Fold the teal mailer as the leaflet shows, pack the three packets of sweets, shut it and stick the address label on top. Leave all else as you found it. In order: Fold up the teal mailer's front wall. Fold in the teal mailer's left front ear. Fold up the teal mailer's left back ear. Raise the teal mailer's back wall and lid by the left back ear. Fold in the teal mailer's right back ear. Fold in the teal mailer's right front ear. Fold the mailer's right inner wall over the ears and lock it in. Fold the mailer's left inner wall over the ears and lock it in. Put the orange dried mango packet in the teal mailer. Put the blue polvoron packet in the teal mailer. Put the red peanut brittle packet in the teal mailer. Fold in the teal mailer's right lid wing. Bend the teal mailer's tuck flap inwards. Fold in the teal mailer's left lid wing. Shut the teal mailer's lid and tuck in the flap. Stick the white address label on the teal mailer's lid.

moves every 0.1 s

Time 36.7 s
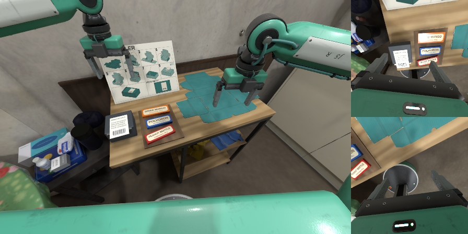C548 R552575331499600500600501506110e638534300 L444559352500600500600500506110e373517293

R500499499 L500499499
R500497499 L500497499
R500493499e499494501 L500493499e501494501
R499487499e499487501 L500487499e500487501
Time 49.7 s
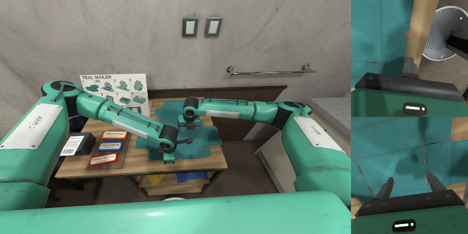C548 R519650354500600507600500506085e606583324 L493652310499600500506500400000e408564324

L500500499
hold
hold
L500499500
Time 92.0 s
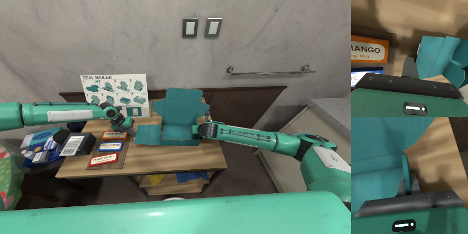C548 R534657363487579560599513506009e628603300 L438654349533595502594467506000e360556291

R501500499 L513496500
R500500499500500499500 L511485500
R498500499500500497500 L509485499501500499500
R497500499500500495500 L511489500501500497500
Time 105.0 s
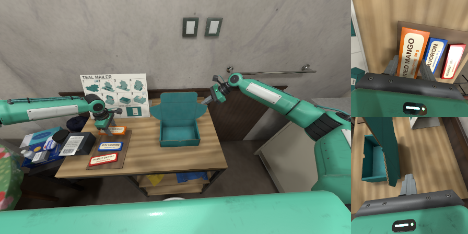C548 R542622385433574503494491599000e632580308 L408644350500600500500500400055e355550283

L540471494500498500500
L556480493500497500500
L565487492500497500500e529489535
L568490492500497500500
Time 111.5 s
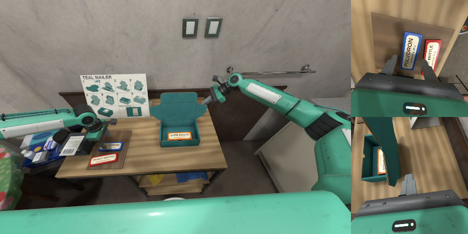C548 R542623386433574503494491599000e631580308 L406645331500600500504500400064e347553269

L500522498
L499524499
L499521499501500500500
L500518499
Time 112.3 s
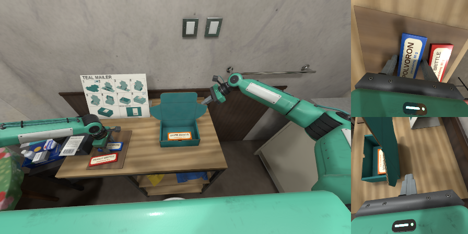C548 R542623386433574503494491599000e631580308 L406659331500600500504500400063e349559273

L501499499500500500460
L500499499500500500490
L500499500500500500490
L500499500501500500490
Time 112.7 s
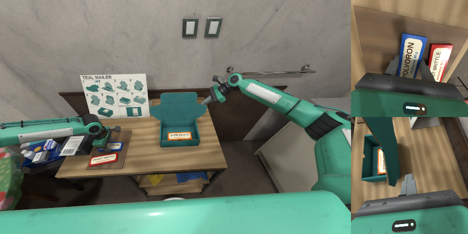C548 R542623386433574503494491599000e631580308 L406659331500600500504500400051e349559273

hold
hold
hold
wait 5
Re498501502 L501478499e499490498
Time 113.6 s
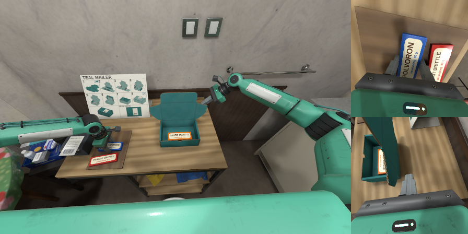C548 R542623386433574503494491599000e631580308 L406659331500600501504501400051e348559273

L503457500e498483494
L512452505
L524461510
L543472519
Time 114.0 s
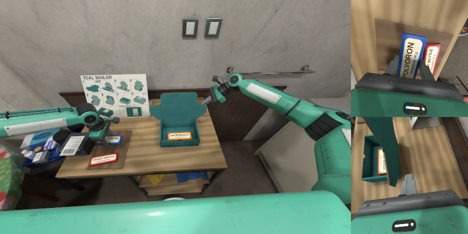C548 R542623386433574503494491599000e632580308 L411642334500600501504501400051e349552273

L558482525499499500500e535489555
L567488526e543490560
L568490523500499500500e547494556
L570493515e550497552
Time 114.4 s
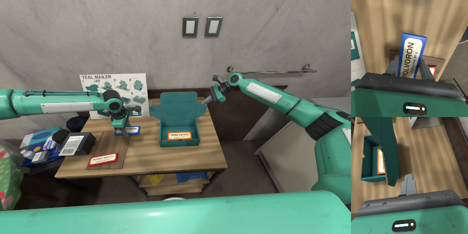C548 R542622385433574502494491599000e631580308 L438636344500600499505499400051e365547296

L570497509e551500546
L571499505e554503542
L570501503e555506537
L569500503e555507532
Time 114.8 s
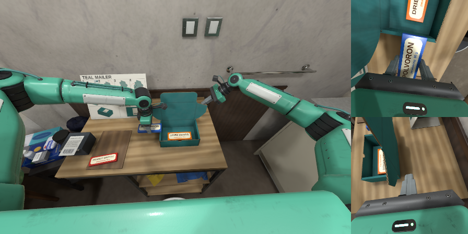C548 R542623385433574502494491599000e631580308 L468635348499600499506499400051e388548315

L569500503e560507529
L568500502e560507524
L565503502e559507519
L549513502
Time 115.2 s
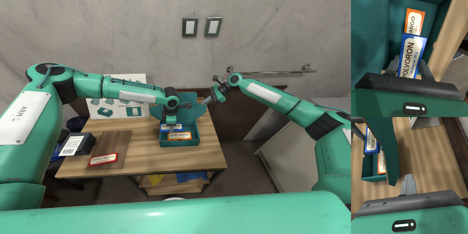C548 R542623385433574502494491599000e631580308 L495636349500600499505499400051e413550326

L532524501
L514534500
L502538500
L497532499
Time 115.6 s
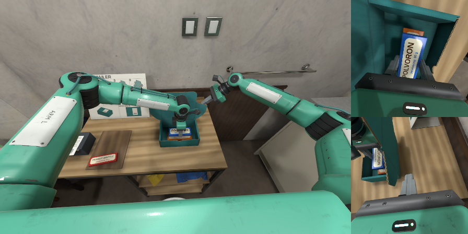C548 R542622385433574503494491599000e631580308 L507650350500600499505499400051e423560328

L498521499501500500500e504512500
L499509499e503505500
L499503499500500500517e502503500
L498500499
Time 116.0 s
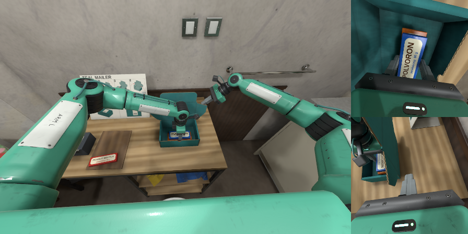C548 R542623385433574503494491599000e631580308 L507657350500600500505500400063e424564328

hold
hold
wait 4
L498499499
hold
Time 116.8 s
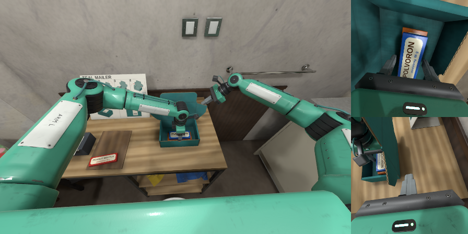C548 R542623385433574502494491599000e631580308 L506656350500600500506500400068e424563328

hold
hold
L499476499
L498455499
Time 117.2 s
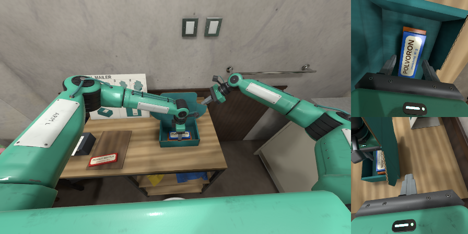C548 R542623385433574502494491599000e631580307 L506650350500600500505500400068e423561328

L491451498e487472498
Re497504502 L480460497e479474495
L459475497e461482490
L440490496e445493484
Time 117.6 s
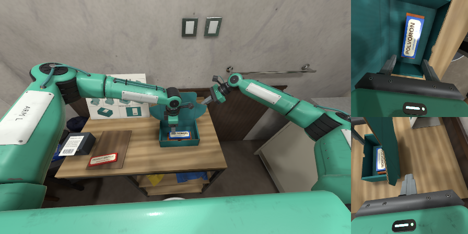C548 R542623385433574502494491599000e630580308 L493636349500600500505500400068e412550325

L430497497e440496479
L428499495e440496474
L429499495e443495470
L431499495e446499467
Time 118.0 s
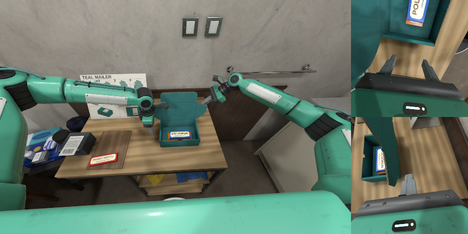C548 R542622385433574502494491599000e631580308 L464635347500600500505500400068e386547314

L432499493500499500500e448500463
L434500490e453500461
L440503482500498501500e457502460
L446506473500497501500e463505460
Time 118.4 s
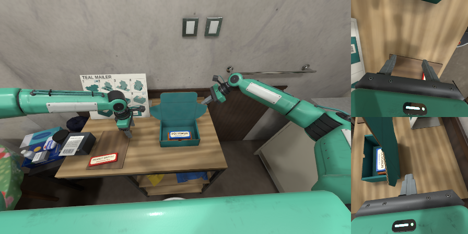C548 R542623385433574502494491599000e631580308 L440636343501600501507501400068e365548296

L451509465500495501500e465506457
L456511461500495500500e467507454
L458511459499495500500e468508450
L458511458499494500500
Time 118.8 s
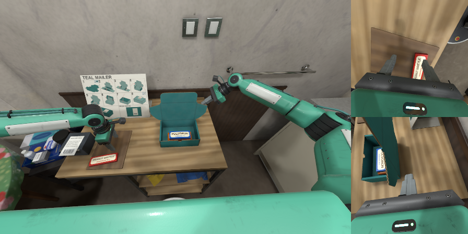C548 R542623386433574503494491599000e631580308 L417641325501600500515500401068e350551275

L458511458500494501500
L462510461500495501500e479518443
L477506476
L492502491
